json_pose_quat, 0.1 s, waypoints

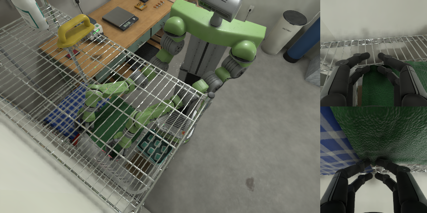R 743 -457 1139, 61 -15 -77, 24 97 0, 10, tips 18 -14 143, 18 12 144, -18 10 143, -18 -10 143. L 798 -230 1141, 77 -26 -58, -32 -95 0, 17, tips 18 17 145, 18 -16 145, -18 -16 145, -18 18 146. Camera 899 29 2078, -46 -14 -88, -41 91 7
{"right": {"position": [0.743, -0.457, 1.139], "rotation": [0.333, 0.114, 0.935, -0.042], "gripper": 0.010, "thumb": [0.018, -0.014, 0.143], "index": [0.018, 0.012, 0.144], "middle": [-0.018, 0.010, 0.143], "ring": [-0.018, -0.010, 0.143]}, "left": {"position": [0.798, -0.230, 1.141], "rotation": [0.076, 0.877, -0.145, 0.453], "gripper": 0.017, "thumb": [0.018, 0.017, 0.145], "index": [0.018, -0.016, 0.145], "middle": [-0.018, -0.016, 0.145], "ring": [-0.018, 0.018, 0.146]}}

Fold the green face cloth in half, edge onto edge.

{"right": {"position": [0.744, -0.456, 1.132], "rotation": [0.329, 0.120, 0.936, -0.042], "gripper": 0.000, "thumb": [0.018, 0.008, 0.133], "index": [0.018, -0.019, 0.125], "middle": [-0.018, -0.019, 0.125], "ring": [-0.018, 0.019, 0.125]}, "left": {"position": [0.799, -0.231, 1.133], "rotation": [0.074, 0.881, -0.146, 0.445], "gripper": 0.013, "thumb": [0.018, 0.018, 0.146], "index": [0.018, -0.018, 0.145], "middle": [-0.018, -0.017, 0.146], "ring": [-0.018, 0.016, 0.146]}}
